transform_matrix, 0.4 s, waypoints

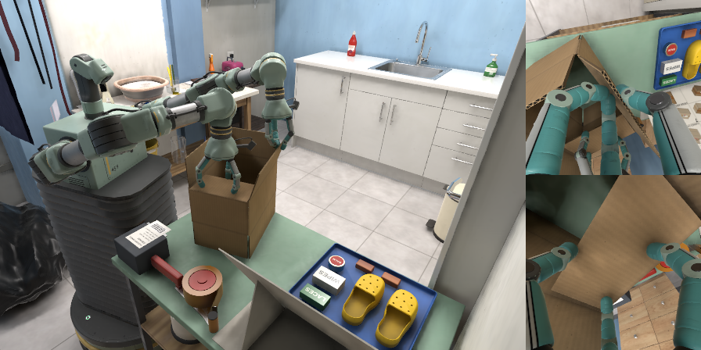R 544 -74 1013, 0 -7 -100, 11 -99 7, 93, tips 0 -54 147, 45 25 147, -54 19 146. L 663 106 1080, 17 -13 -98, 98 6 17, 5, tips 0 10 147, 11 -8 143, 0 -7 144. Base. Camera 956 -844 1544, -30 81 -50, 94 35 1
right matrix: 0.994 0.111 0.002 0.544 0.111 -0.991 -0.070 -0.074 -0.006 0.069 -0.998 1.013; gripper: 0.093; thumb: 0.000 -0.054 0.147; index: 0.045 0.025 0.147; middle: -0.054 0.019 0.146
left matrix: -0.041 0.984 0.172 0.663 0.989 0.065 -0.131 0.106 -0.140 0.165 -0.976 1.080; gripper: 0.005; thumb: 0.000 0.010 0.147; index: 0.011 -0.008 0.143; middle: 0.000 -0.007 0.144
base: 0.000 0.000 0.000

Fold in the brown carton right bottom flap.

right matrix: 0.994 0.109 0.021 0.550 0.111 -0.968 -0.223 -0.113 -0.004 0.224 -0.974 1.019; gripper: 0.079; thumb: 0.000 -0.052 0.147; index: 0.046 0.026 0.147; middle: -0.047 0.026 0.147
left matrix: -0.042 0.983 0.179 0.664 0.989 0.066 -0.131 0.107 -0.140 0.171 -0.975 1.080; gripper: 0.000; thumb: 0.000 -0.005 0.139; index: 0.006 -0.003 0.140; middle: 0.009 0.006 0.136
